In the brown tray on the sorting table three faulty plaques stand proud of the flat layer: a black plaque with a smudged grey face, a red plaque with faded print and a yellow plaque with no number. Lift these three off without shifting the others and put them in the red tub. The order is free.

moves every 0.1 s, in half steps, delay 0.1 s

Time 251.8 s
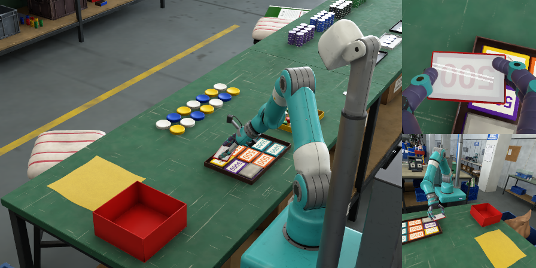C531 R525765659436574521529498596063t500460622i510530623m490544623e573673606

R431474425500484500500
R429476423500484500500
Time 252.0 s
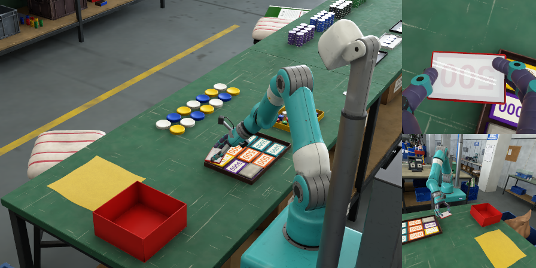C531 R518762651435574517523498597063t500460622i510530623m490544623e570670601

R429480423498482501500
R429484425498482501500
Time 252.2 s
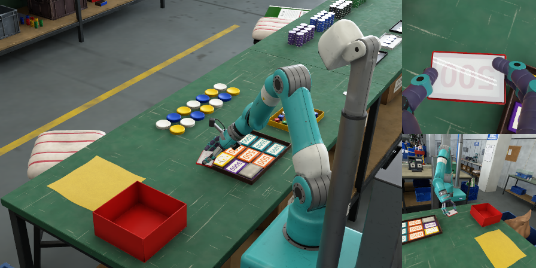C531 R510759642435575513517498599063t500460622i510530623m490544623e567668596

R429488425500484500500
R429490423500484500500
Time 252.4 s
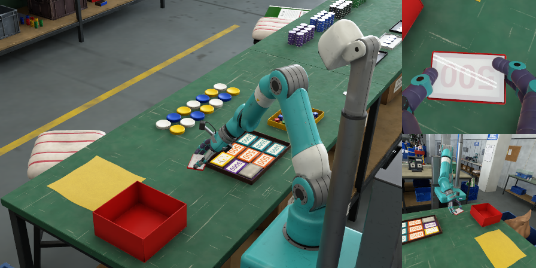C531 R502758634434575509511498599063t500460622i510530623m490544623e564667592

R428494421500482500500
R429498423500482500500
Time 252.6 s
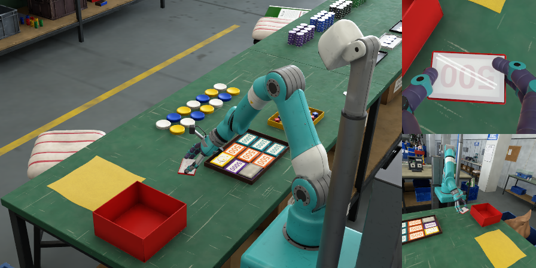C531 R494757625434575505505498600063t500460622i510530623m490544623e561666589

R429500423498484501500
R429500423498484501500
